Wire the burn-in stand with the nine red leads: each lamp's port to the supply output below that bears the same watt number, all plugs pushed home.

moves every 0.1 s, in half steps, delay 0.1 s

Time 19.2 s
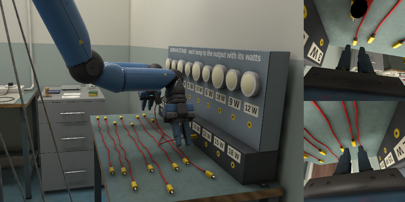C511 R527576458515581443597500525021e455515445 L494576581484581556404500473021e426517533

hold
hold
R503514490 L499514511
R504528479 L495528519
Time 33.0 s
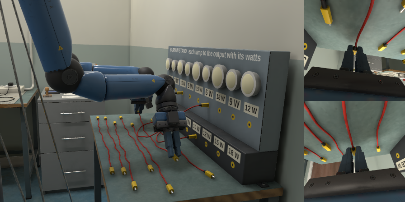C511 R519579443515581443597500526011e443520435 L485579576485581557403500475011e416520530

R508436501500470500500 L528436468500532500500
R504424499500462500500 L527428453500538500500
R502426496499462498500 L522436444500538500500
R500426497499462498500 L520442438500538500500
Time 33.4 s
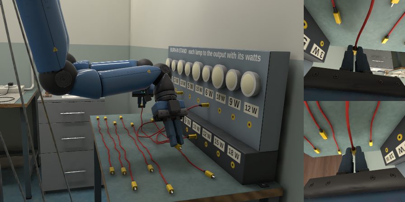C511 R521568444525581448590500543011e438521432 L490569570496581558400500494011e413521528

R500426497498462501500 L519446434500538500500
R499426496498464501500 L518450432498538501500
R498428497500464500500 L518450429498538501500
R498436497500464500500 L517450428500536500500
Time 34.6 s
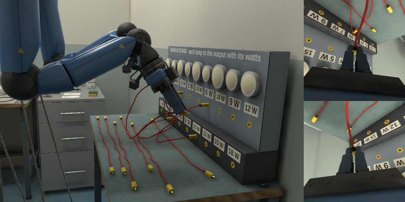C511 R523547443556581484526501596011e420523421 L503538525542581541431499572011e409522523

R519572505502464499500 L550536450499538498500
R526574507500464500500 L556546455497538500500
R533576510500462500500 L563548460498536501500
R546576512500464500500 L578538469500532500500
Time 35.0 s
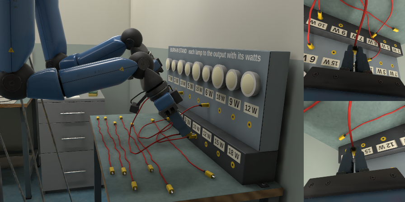C511 R528563444558581501498500600011e417522421 L514544513551582527454499589011e412521521

R554570513500470500500 L583526480499526498500
R543548509500480500500 L565514492499518498500
R525526506500488500500 L538504500
R508510504 L515498503
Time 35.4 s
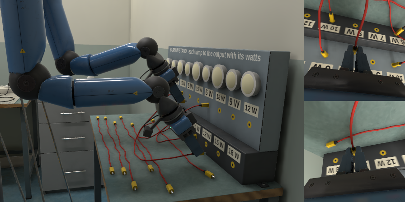C511 R538578446557581514476501597011e426523423 L530550508556582516473499596011e421519520

R501500502
hold
hold
hold
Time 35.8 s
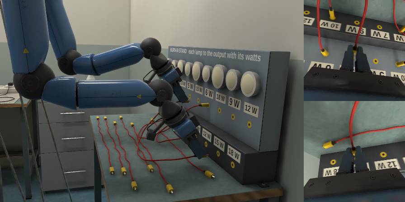C511 R539579447556581515474501597011e428523423 L532550509556581516473500596011e423518519

R522500505500498503500 L522500505498502501500
R539498510501496504500 L539498510
R540496512 L540498512500502503500
R530498509 L530498509
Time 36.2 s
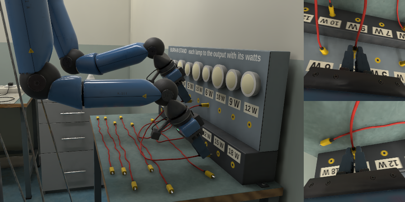C511 R543579448555582516473500596011e433522424 L536550510556582515474500597011e427517519

R523498507 L522498505
R519498505 L518498506
R522498505 L522496505
R525498506 L526498507
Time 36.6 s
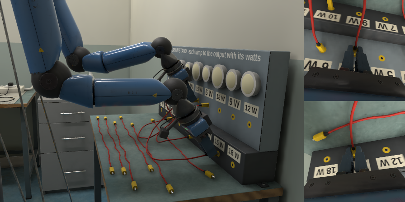C511 R548579449554583516472499596011e439522425 L540550511554583514475500597011e432515519

R524498504
L522498505
hold
hold
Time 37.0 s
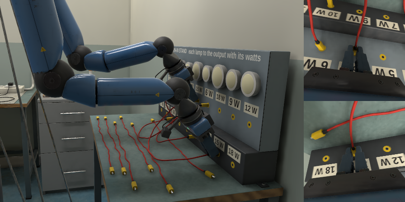C511 R549579450553583516472499596011e441521426 L542550512554583514475500597011e434514519

hold
R508500501500500500500 L510500503500500497500
R503500500501500502510 L503500500500502500510
R500502500
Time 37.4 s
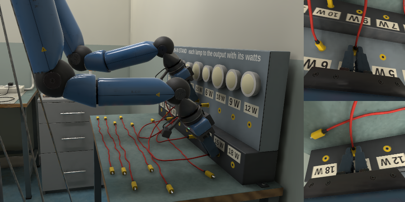C511 R549579450553584516472499596011e441521426 L542550512554583514475500597011e434514519

L503500500500500500500
hold
hold
hold
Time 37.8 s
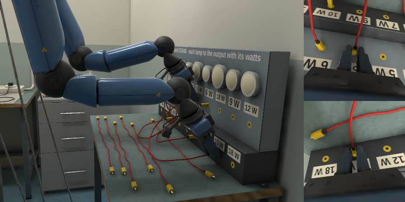C511 R549579450552584516472499596021e440521426 L542550512553584514475500597021e434514519

R497496500 L494496499
R486480496 L478478495
R474464493500502500500 L458460490
R464460490500508500500 L439464484
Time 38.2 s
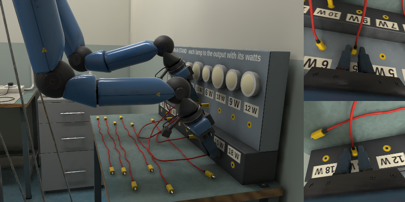C511 R549577450553583516472499596021e439522425 L541548511553584514475500597021e432515519

R458464490499516498500 L427478482
R454470488499522498500 L416492490500496500500
R454474488500526500500 L411504507500488500500
R460480488500526500500 L420518538500478500500
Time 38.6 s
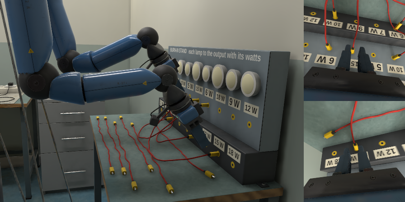C511 R540569447555583510483499598021e429523424 L525543508553583514474500597021e421519520

R467484488500526500500 L436528564500470500500
R477492490500528500500 L450530573500466500500
R485496491499528498500 L462528568500464500500
R493500491499528498500 L470524559500462500500
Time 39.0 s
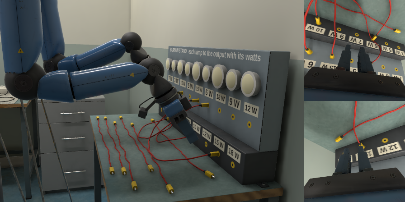C511 R532566444556583499503499600021e423523422 L510547519550583525455500589021e407522524

R495504491500528500500 L473520552503462500500
R498506491500526500500 L475518546503462500500
R501506492500526500500 L476516544502462499500
R503506490500528500500 L478516543500462500500
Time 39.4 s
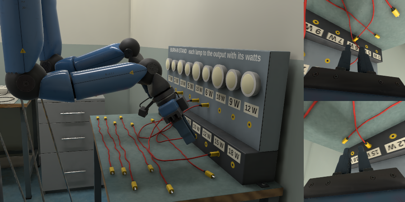C511 R531566442555583487524499597021e424523423 L504552531541583538432500573021e404522525

R504508492499528498500 L481516541500464500500
R507510492499526498500 L484518538502462499500
R509510493500526500500 L486518537502462499500
R509510493500528500500 L490522536501462502500
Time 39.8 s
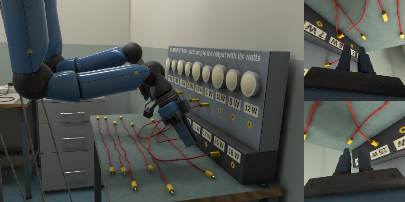C511 R532568441552582475544499590021e428523424 L500556540529582549414501550021e405522525

R509510493499528498500 L496524534501464502500
R509512493499526498500 L499526531500464500500
R509512493500526500500 L502528529502464499500
R509512493500528500500 L507530528502462499500
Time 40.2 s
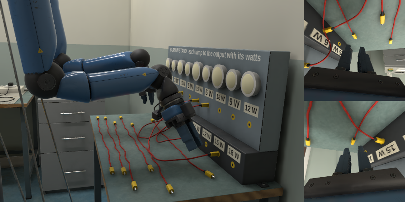C511 R534571439546582465562499579021e434522427 L498562548514582555403500524021e411521525

R509510493500528500500 L514532527500462500500
R511512494500526500500 L517534525500464500500
R511512491498526501500 L517536525500464500500
R509512493499528498500 L519536524500464500500
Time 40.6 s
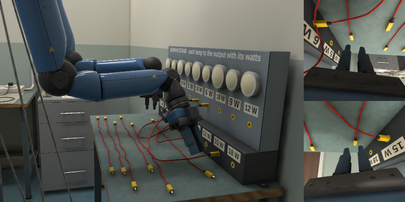C511 R536574437538582456577499564021e441521430 L501569554497582558400500495021e423519525

R508510494499526498500 L517534522502466499500
R505504496500516500500 L510520513502478499500
R502500499
hold
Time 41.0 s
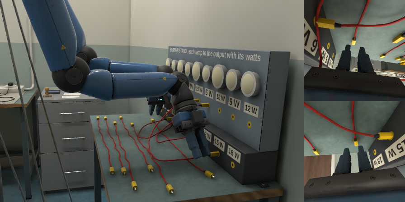C511 R538576436529581449587500550021e448519433 L504576559484581556404500472021e435514526

hold
hold
hold
hold
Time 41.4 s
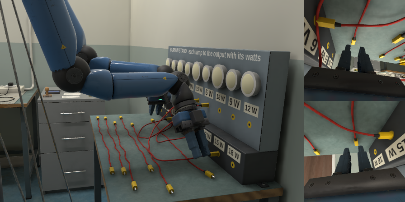C511 R538576436529581450587499550021e448519433 L504576558484581556404501472021e435514526

R509514493 L499514511500500503500
R516528485498500501500 L498528520
R516532482 L497532522
R516530485500502500500 L498532520
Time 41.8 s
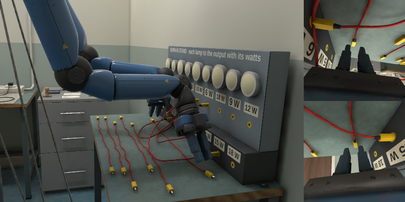C511 R540579434529581449587500550021e450518434 L504579561483581556404499472021e436513527

R510530487 L498530514
R505526491 L497524510
R502514496 L497514505
hold
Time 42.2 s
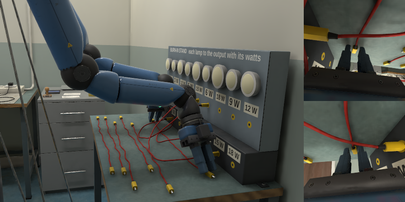C511 R542586431528581449587500549021e453517434 L504585564483581556404499472021e438512528

hold
R500502500500500500479 L500500500500500500479
hold
hold
hold
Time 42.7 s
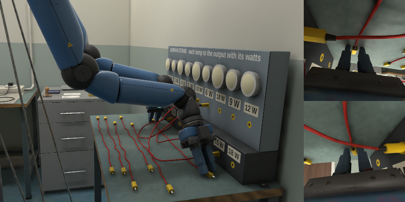C511 R542586431529581449587500549021e454517434 L503586564483581556404500472021e437513528

hold
hold
R497498500 L499496498
R487476500 L493474495
